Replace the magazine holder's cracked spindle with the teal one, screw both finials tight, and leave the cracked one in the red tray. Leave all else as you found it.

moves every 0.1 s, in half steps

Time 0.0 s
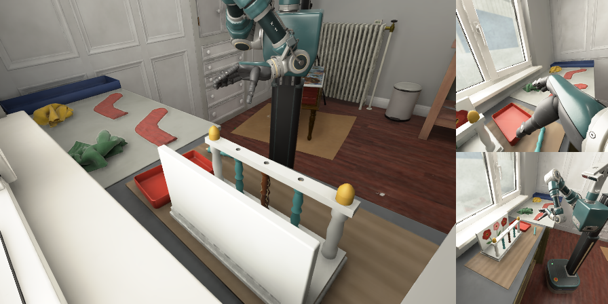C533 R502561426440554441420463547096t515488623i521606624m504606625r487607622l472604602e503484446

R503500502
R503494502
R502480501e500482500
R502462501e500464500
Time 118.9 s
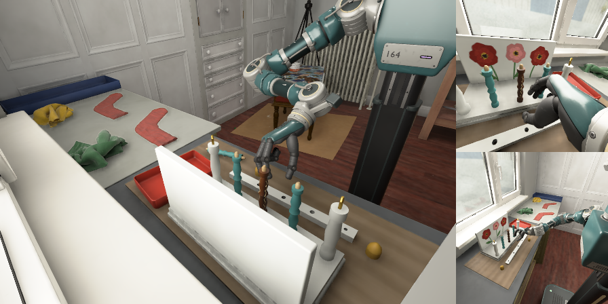C533 R528594364490581442403478486040t515520624i524574625m506574625r490540566l478539559e531565474

R497488500470526497500e516524499
R498490499468526499500
R497490498468526499500
R497490498470524497500
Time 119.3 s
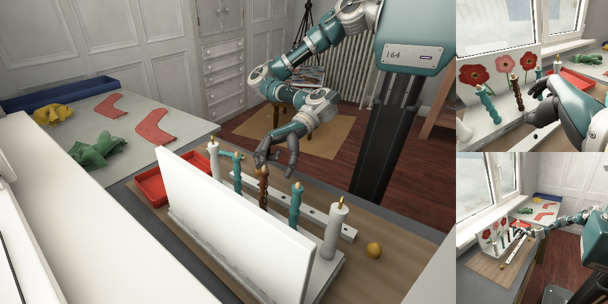C533 R527591363481568429402479506040t515520624i524574625m506574625r490540566l478539559e535572473

R497488498471526498500
R498490499471526498500
R500490497470526497500
R498490499470526497500e523526480
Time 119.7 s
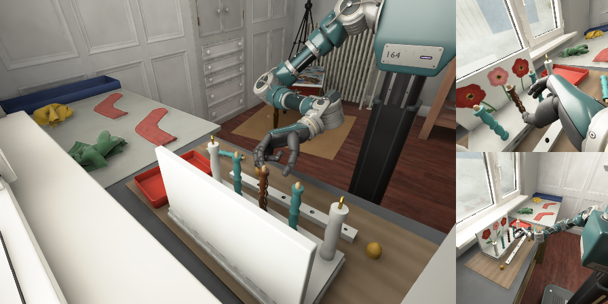C533 R525588362467551420406486530040t515520624i524574625m506574625r490540566l478539559e540578470

R498490496471526498500
R498490496470524500500
R498490496471522498500e537532478
R500492497477520498500e543534483
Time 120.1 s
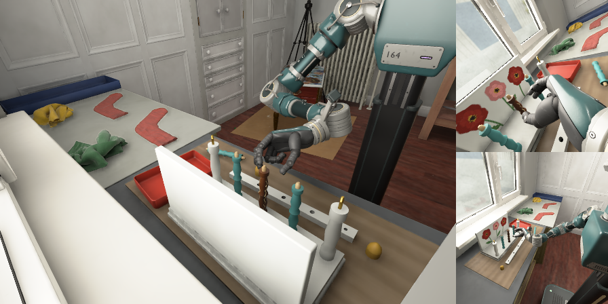C533 R524586361455536418411494546040t515520624i524574625m506574625r490540566l478539559e546584466

Re531524488
R503498500497504500500
hold
hold
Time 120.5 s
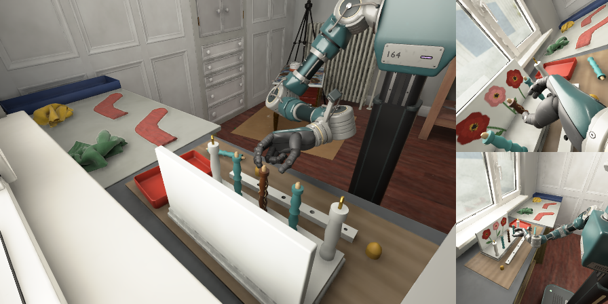C533 R523584361450530419415499553040t515520624i524574625m506574625r490540566l478539559e550587464

hold
hold
hold
R498508486498500499500
R492516471
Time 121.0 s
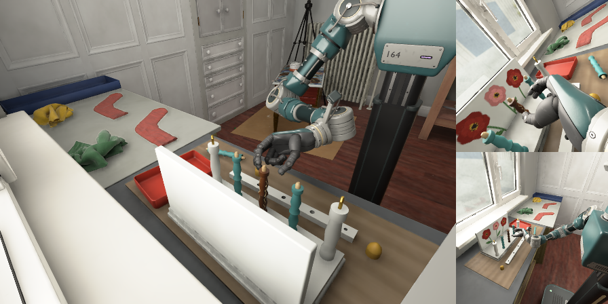C533 R523585360450530419415500552040t515520624i524574625m506574625r490540566l478539559e550587463

R488518463
R485514466
R486510472
R488508479
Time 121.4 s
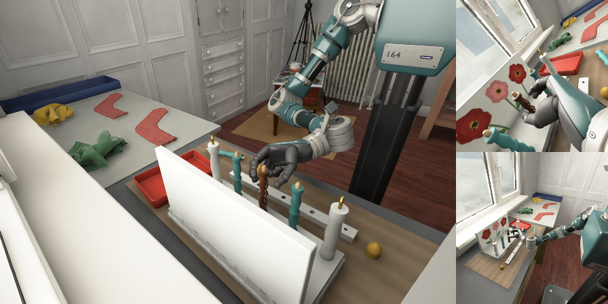C533 R520589352450530419415500553040t515520624i524574625m506574625r490540566l478539559e551588458

R495504486
R499500494e495496494
Re494496498
hold
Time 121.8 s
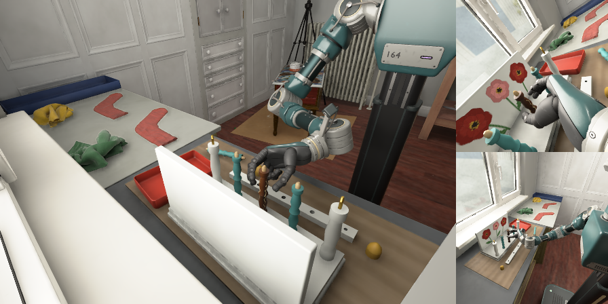C533 R519589351450530419415500552040t515520624i524574625m506574625r490540566l478539559e551587456

hold
R502500501t500502500i500498500m500497500
Rt500505500i500495500m500495500
hold
Rt500504500i500496500m500495500
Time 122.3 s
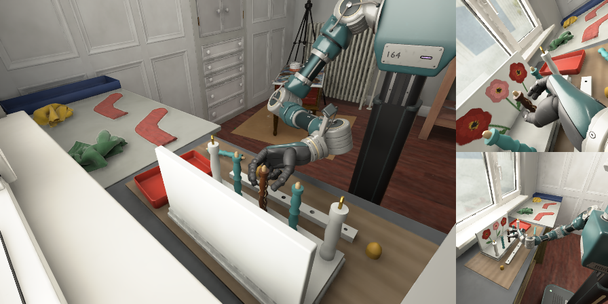C533 R519589351450530419415500552032t515523624i524570625m506570625r490540566l478539559e551587457

Rt500504500i500496500m500495500
Rt500504500i500496500m500495500
Rt500504500i500496500m500495500
Rt500504500i500496500m500495500
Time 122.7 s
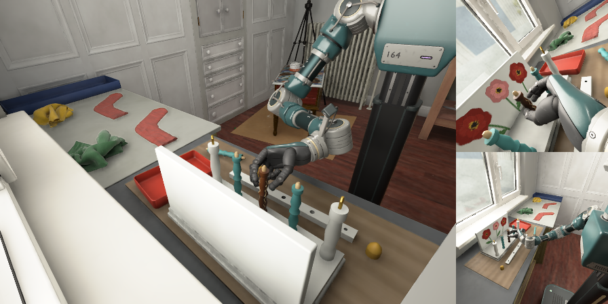C533 R519589351450530419415500552022t515528624i524565625m506564625r490540566l478539559e551587457

Rt500504500i500496500m500495500
Rt500499500i500495500m500495500
Rt500499500i500495500m500495500
Ri499500500m500495500
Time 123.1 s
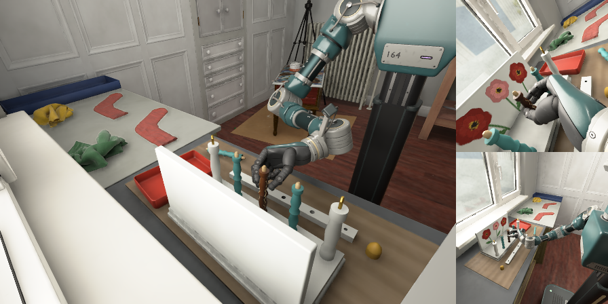C533 R519589351450530419415500552017t515528625i524560626m506558626r490540566l478539559e551587457

Rt500503500i500499500m500499500
Rt501513496i499495498m500496497r500501498l501500499
Rt502523493i498490497m499492495r500500497l501500497
R503498500t503528489i498487495m499488493r500500497
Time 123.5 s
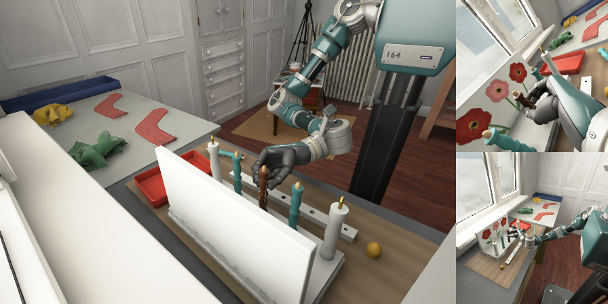C533 R519589351450530419415500552013t515531624i523560625m506557625r490540564l479539557e551587457

R502492501t503526490i498487495r500500497l501500497
R502484501i498486495m499487494r500500497
R503472500r500500497l501501498
R503462500r500500497l500500498
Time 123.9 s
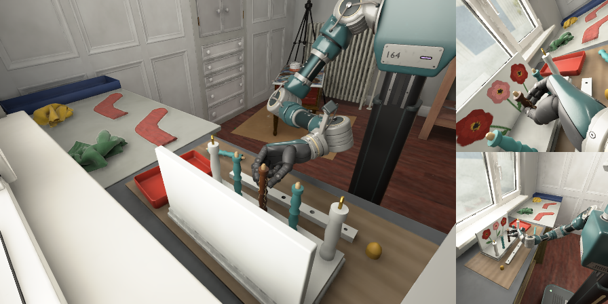C533 R518587351450531419415500552012t513531624i524559625m505556625r490540561l479540555e551587456

R504456501
R504464501r500501497l500500498e488490493
R503478500
hold
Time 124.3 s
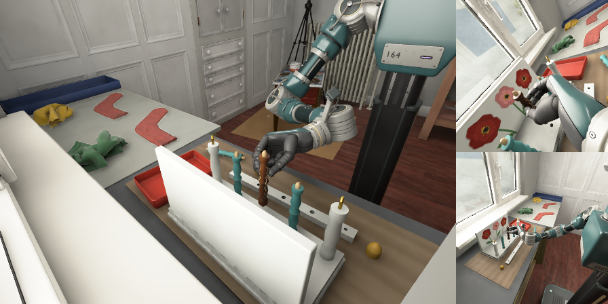C533 R519580351450530419415500552011t514532624i524559626m505556625r490541558l479540552e549586455

Ri497486494r500501499l500501499
hold
hold
R516490522r499501499l500501499
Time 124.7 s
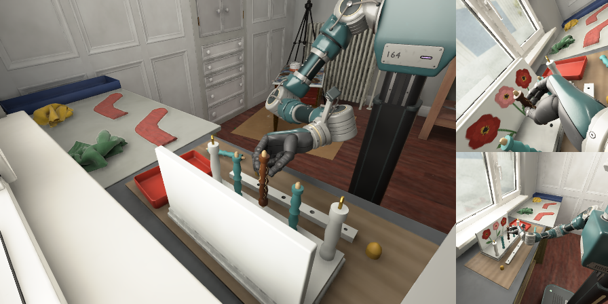C533 R519580351450530419415500552011t514532624i523559625m505556625r490541557l478541552e549586455

R527482543502498501500
R524476558508490506500e481486561
R511476561517482510500e465468576
R497480553522476514500e457456583
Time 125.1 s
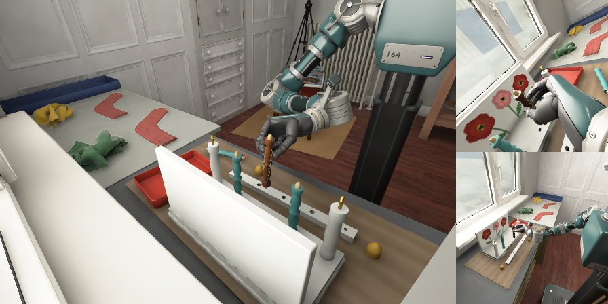C533 R522576363456535417411492545011t514532624i523559625m505556625r490542556l478542551e545583466

R490484543524474515500e458450579
R485484534524472515500
R484484531525472514500
R484484531525472514500
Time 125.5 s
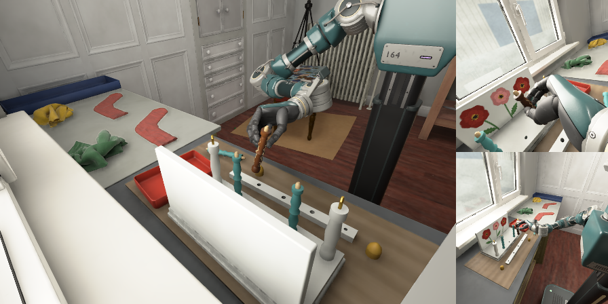C533 R519574371468545417406477524011t514532624i523559625m505556625r490542556l478542551e537572482

R484486531525474514500
R483486530525474516500
R483486530525472516500
R483486530525472514500
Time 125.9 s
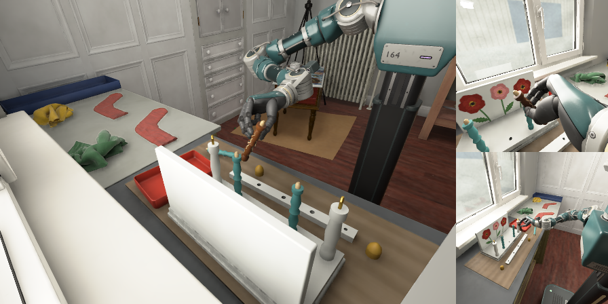C533 R516572376477555420406465503011t514532624i523559625m505556625r490542556l478542551e532557495

R483488530525474514500
R484488528525474514500
R482490527525474514500
R481492526525472514500
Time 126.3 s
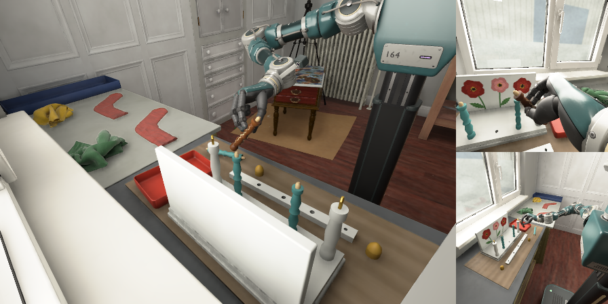C533 R512571383485567427412458479011t514532624i523559625m505556625r490542556l478542551e531542505

R479494524524472515500
R479496524524474515500
R478498523525474514500
R477500520525474514500
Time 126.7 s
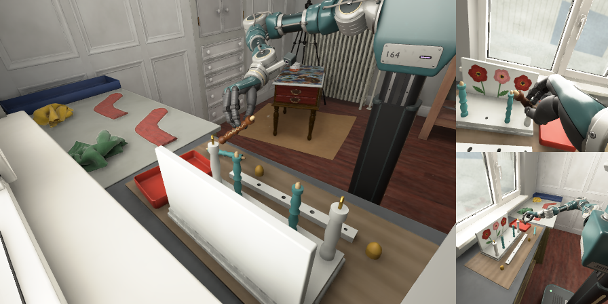C533 R506571389492579439424455453011t514532624i523559625m505556625r490542556l478542551e532530511

R476502519526472515500
R474506518526472515500
R472508517525474514500
R472512514525474514500
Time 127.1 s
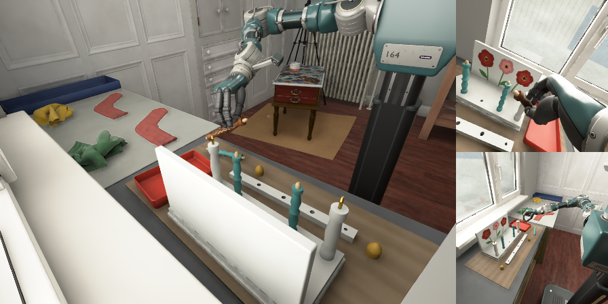C533 R500573393494588452439459432011t514532624i523559625m505556625r490542556l478542551e533525513

R470514513525472514500
R470516510526472515500
R468520509526472515500
R468524506525472514500
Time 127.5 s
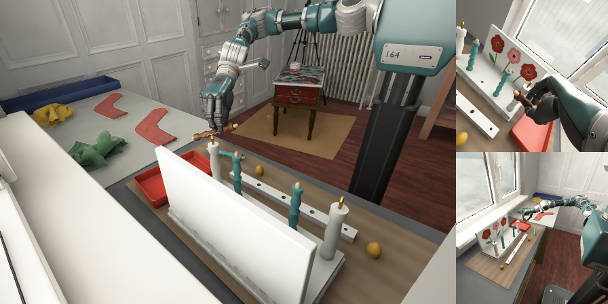C533 R493577396493594467458467415011t514532624i523559625m505556625r490542556l478542551e531526511

R466526505525472514500
R466528505524472515500
R466528505525472516500e483512470
R465528506526472515500e483512467
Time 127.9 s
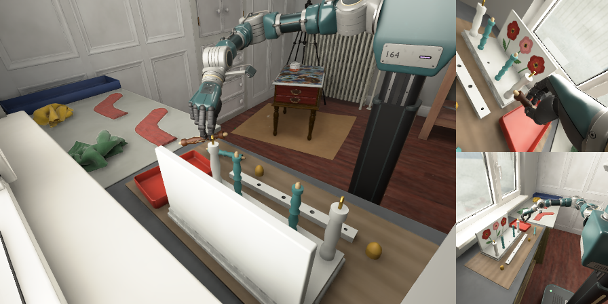C533 R485583397488598482479479404011t514532624i523559625m505556625r490542556l478542551e528529505

R464526505525472514500t503524491i498485494r500501500e480514460
R464528505524472515500
R462528504524472515500
R465528503525474516500
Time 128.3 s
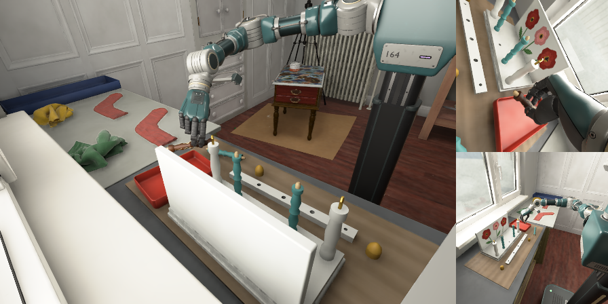C533 R476589399480598495500495400011t514532624i524559625m505556625r490543556l478542551e524532497

R465528503525474516500
R464528505526474515500
R465528506525474514500
R469524504520476513500
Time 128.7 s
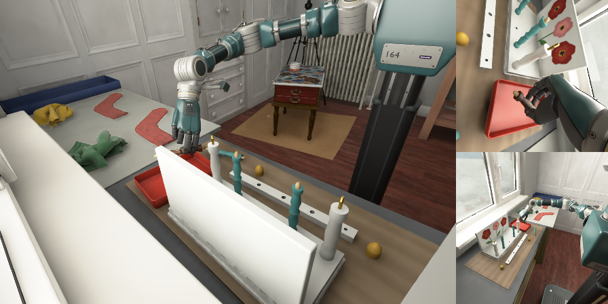C533 R467595400470595508518514403011t514532624i524559625m505556625r490543556l478542551e521535487

R474520505519480512500
R485512504511488508500
hold
hold
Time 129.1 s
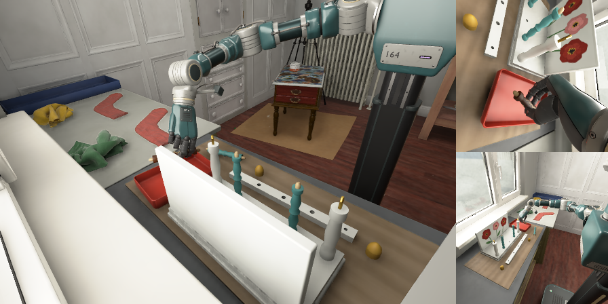C533 R464598401465593511525521405011t514532624i524559625m505556625r490543556l478542551e520536483

hold
hold
R509522502501500498500
R513546502i497484493
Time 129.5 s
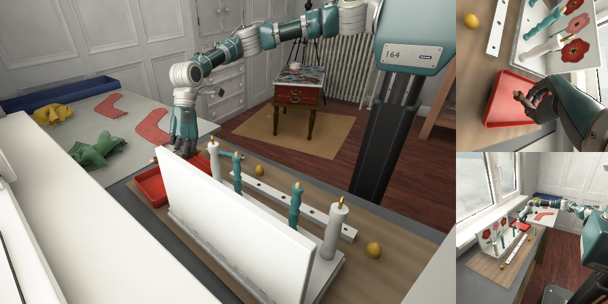C533 R464599401465593511525521405011t514532624i524559625m505556625r490543556l478542551e520537483

R510564503
R506564502
R504552501
R503532500
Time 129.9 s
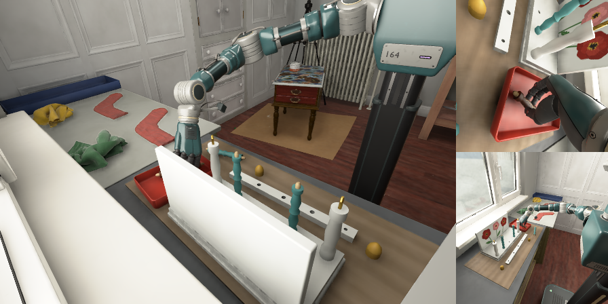C533 R466612401466593512525521405011t514531624i524559625m505556625r490543556l478542551e521542482

R503512500
hold
hold
hold
R503500500
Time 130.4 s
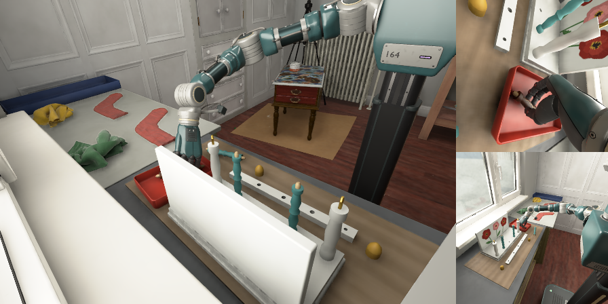C533 R466613401466593512525521405011t514531624i524559625m505556625r490543556l478542551e521542481

hold
R503498500
R503496500t502519494i497488495m501491495
Rt501507499i499496499m500497499
R503496500t500499500i500501500m499500500
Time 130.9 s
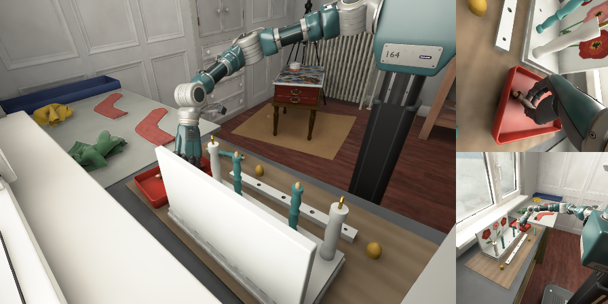C533 R466613401466593512525521405012t515531624i524559625m506556625r490543556l478542551e521542481

Rm499501500
Rt500499499i500502500m500502500
Rt500499500i500502500m500503500
Rt500495500i500506500m500508500r500499501l500499501
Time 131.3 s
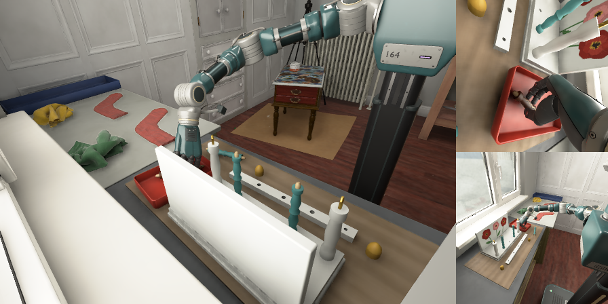C533 R465613401466593512525521405017t514528624i524562625m505558625r490543556l478542551e521542481

Ri500506500m500509500r500498504
Rt501498500m501507500r500499503l501498505
Rm501504500r500499507l501499504
hold
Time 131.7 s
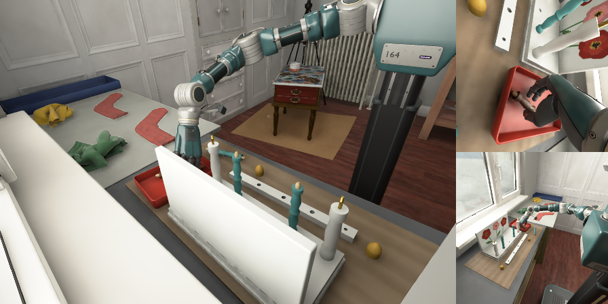C533 R465613401466593512525521405028t515525624i524568625m506567625r490541561l478539555e521542481

Rr500499505l500500502
Rr500500502
Rr500500502l500500502
Rr500500501
Rl501500502
hold
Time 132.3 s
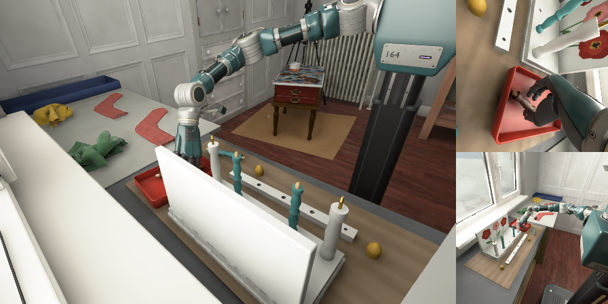C533 R465613401466593512525521405028t515525624i524568625m506568625r490540566l479539559e521542481

R504498501
Rl500500501
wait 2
R504476501
R504454501e497476510
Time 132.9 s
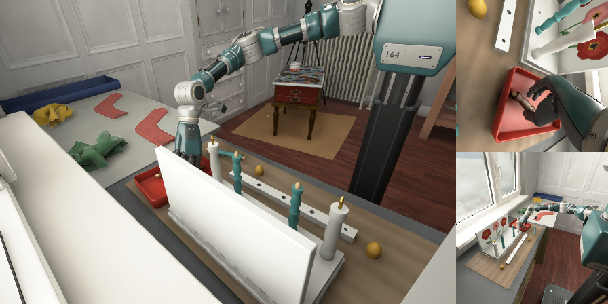C533 R466610401466593512525521405028t515525624i524568625m506568625r490540566l478539559e521542482

R506430502498502499500
R512424507498506499500t500497500i500503500m501503500
R529444514495518496500t500496500i500505500m501505500
R545474527492530494500m500504500
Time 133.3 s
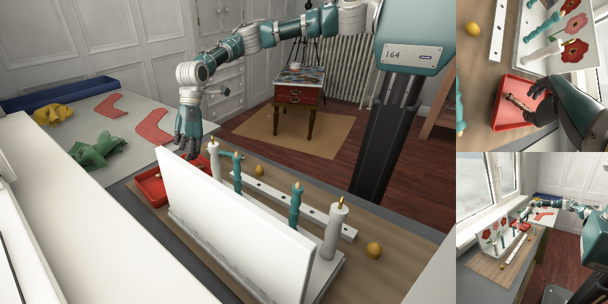C533 R470599403468594512517518403034t515522624i524571625m507571625r490540566l478539559e521536487

R556496532489536492500
R556502532489536492500
R557506531489536492500
R556508529489538492500
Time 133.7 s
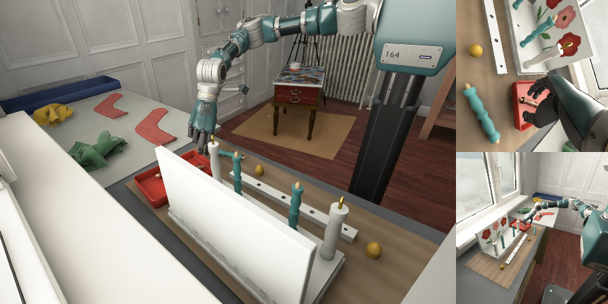C533 R481599410477597512492510401036t515521624i524573625m506572625r490540566l478539559e526532500

R556506529489538492500
R556506532489536492500
R556506532489536492500
R556506532489536492500
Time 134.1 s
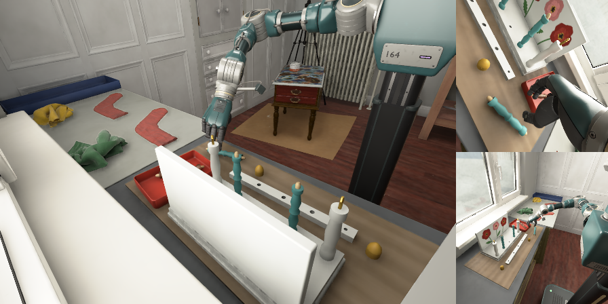C533 R491601416485598509470504405036t515521624i524573625m506572625r490540566l478539559e531527509

R550506527489534492500
R543504523490528493500
R526502512494516495500
R512500504498506499500
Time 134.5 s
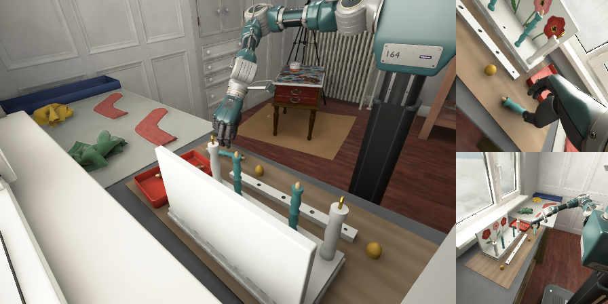C533 R500602421491599505452500412036t515521624i524573625m506572625r490540566l478539559e534524515

hold
hold
hold
hold
R504518501
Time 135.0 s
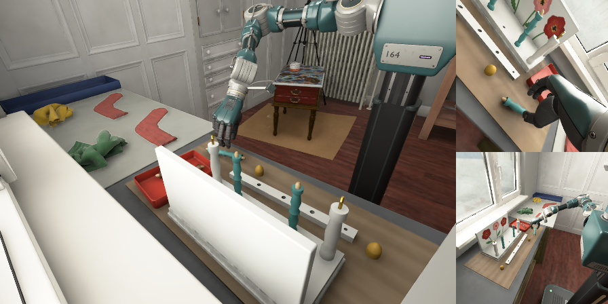C533 R500602420491599505452500412036t515521624i524573625m506572625r490540566l478539559e534524515

R503538502501500498500
R503548502
R503546502
R504538501
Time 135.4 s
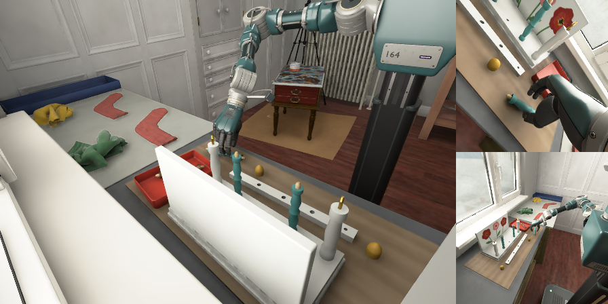C533 R500609421492599506452501412036t515521624i524573625m506572625r490540566l478539559e533527513

R504530501
R503516500
hold
hold
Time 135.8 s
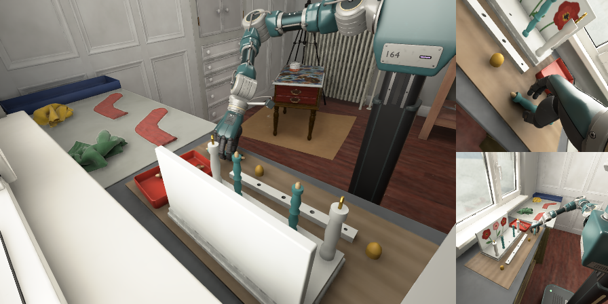C533 R500615421492599506452501412036t515521624i524573625m506572625r490540566l478539559e532529512

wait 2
R503500500t500504500i500495500m500495500
R502500501t500505500i499497500m500498500r500500499
R502500501500498500500t500502500r501500500
Rt500504500i500495500m500495500r501500500
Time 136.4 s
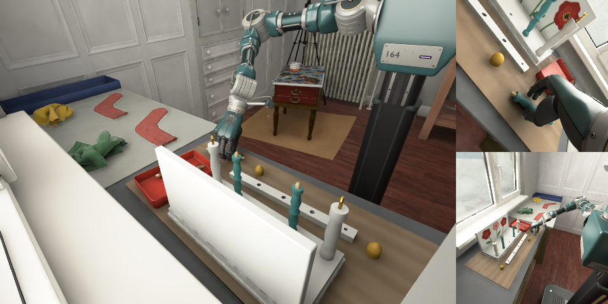C533 R500615421492599506453501412030t515525624i523569625m506570625r490540566l478539559e532529512

Rt500504500m500495500r500500501
Ri500495500m500495500r499500500
Rt500504500i500494500m500495500
Rt500504500i500494500m500495500
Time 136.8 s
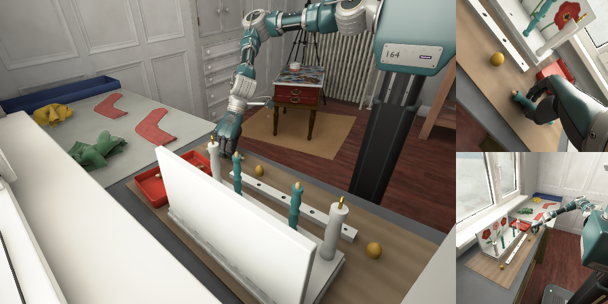C533 R500615421492599506453501412018t515530624i524562626m506563625r490540566l478539560e532529512

Ri500494500m500495500
Rt500499500i500500499m500495500
R503500500m500495500
Rt500502500i499498500m501500500
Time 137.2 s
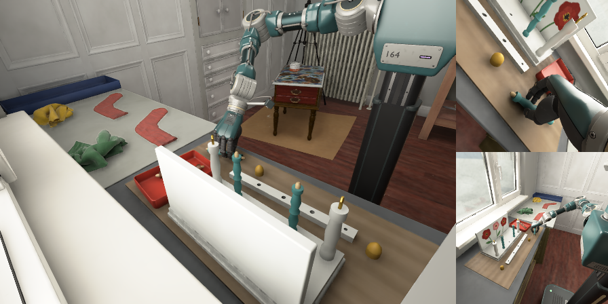C533 R500615421492599506453501412017t515528625i524561625m506558626r490540566l478539560e532529512

Rt501509498i499494499m500499499r500500499
Rt501515496i499492498m500497497r500500497l501500497
Rt501517495i499491497m499494497
Rr500500497
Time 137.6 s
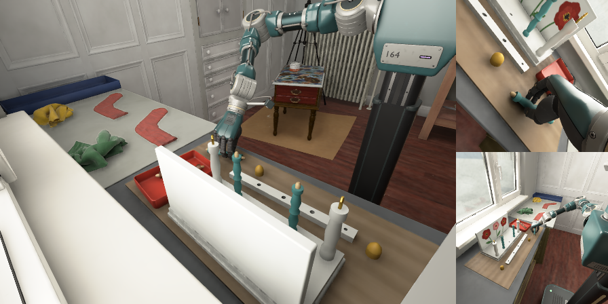C533 R500615421492600506453501412013t515531624i524560626m506558625r490540563l479539557e532529512

Rt502515496r500500497l501500498
Rl501500498
Rr500500497l500500498
Rl500500498
R503494500r500501497l500500498
R503472500
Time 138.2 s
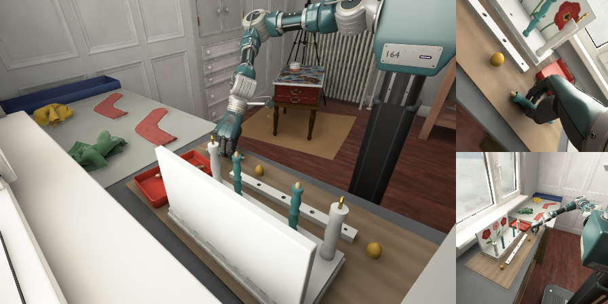C533 R500615421492600506453501412013t515531624i524560626m506558625r490540560l479540554e532528512

R505448496497502500500i498491497r500501498l500501498
R510436487487510498500
R514440475476518495500
R516456469472522494500r500501499l500501499
